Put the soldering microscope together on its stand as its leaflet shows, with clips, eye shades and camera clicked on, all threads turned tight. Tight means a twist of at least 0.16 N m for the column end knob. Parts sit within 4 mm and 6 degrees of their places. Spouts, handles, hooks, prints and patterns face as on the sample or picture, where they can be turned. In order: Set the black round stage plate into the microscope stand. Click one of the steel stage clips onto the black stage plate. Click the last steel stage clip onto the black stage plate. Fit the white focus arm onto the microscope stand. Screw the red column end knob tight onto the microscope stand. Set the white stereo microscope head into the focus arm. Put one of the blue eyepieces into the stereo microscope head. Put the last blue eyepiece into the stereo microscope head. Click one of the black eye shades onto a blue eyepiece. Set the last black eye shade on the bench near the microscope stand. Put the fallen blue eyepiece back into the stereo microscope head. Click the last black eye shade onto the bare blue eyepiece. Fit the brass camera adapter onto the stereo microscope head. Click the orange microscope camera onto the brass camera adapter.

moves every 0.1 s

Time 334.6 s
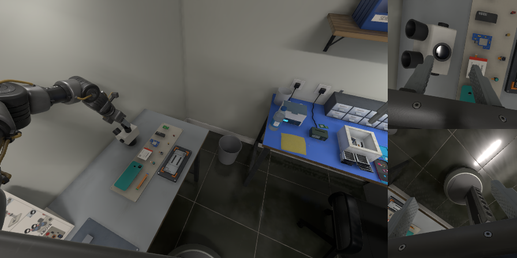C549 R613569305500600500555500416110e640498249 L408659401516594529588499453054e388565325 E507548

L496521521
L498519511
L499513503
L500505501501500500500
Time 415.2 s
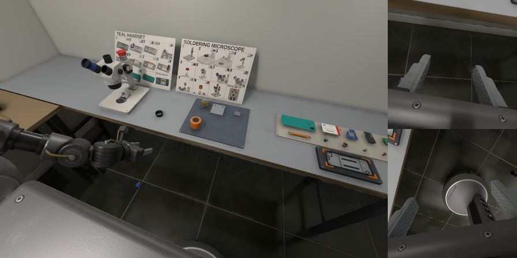C548 R626571277500600500534500406110e641500217 L444654360531571563590500456064e365570314 E520548

R500523500e500523500 L500524500e500524500
R500522500e500523500 L500522500e500523500
R500523500e500524500 L500523500e500523500
R500524500e500524500 L500524500e500524500
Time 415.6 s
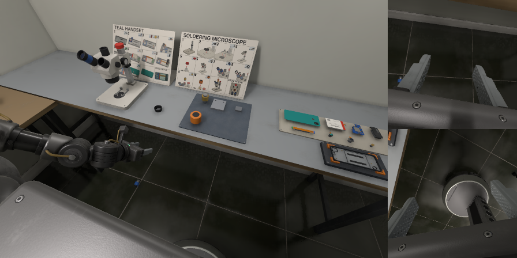C548 R626571277500600500534500406110e641499217 L444654360531571563590500456064e366569314 E520548

R500523500e500523500 L500523500e500524500
R500523500e500523500 L500523500e500523500
R500523500e500523500 L500522500e500523500
R500523499e500523500 L500523500e500523500
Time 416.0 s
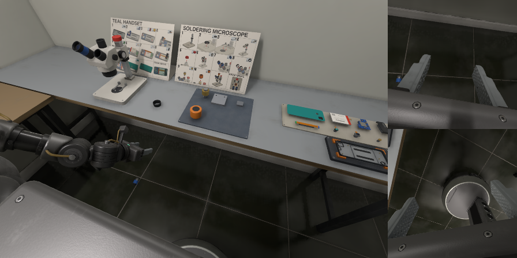C548 R626571277500600500534500406110e641499217 L444654360531571563590500456064e366569314 E520548

R500522500e500523500 L500522500e500523500
R500523500e500523500 L500523500e500523500
R500523500e500523500 L500523500e500523500
R500522500e500522500 L500522500e500523500
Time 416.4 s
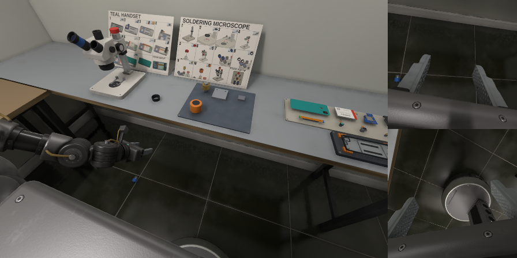C548 R626571277500600500534500406110e641499217 L444654360531571563590500456064e365569314 E520548

R500522500e500522500 L500522500e500522500
R500522500e500522500 L500522499e500522500
R500523500e500523500 L500523499e500522500
R500521500e499522500 L500521500e499522499
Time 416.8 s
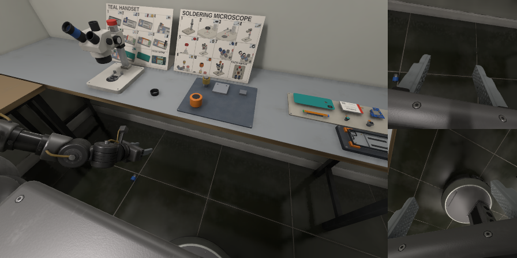C548 R626571277500600500534500406110e641500217 L444654360531571563590500456064e365570314 E520548

R500518500e498521499 L500518500e498521498
R500514500e497517499 L500514500e498517498
R500510499e498512499 L500510500e499512499
R500507499e500507500 L500507500e500507500
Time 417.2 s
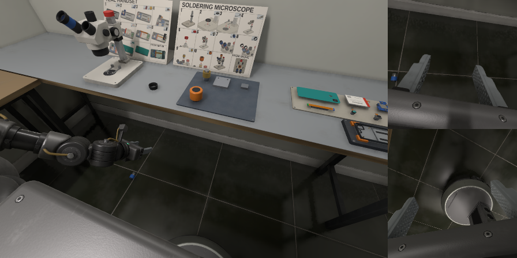C548 R626569277500600500534500406110e640498217 L444652359531571563590500456064e365568314 E520548

hold
R500502500
hold
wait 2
R500502500 L500502500
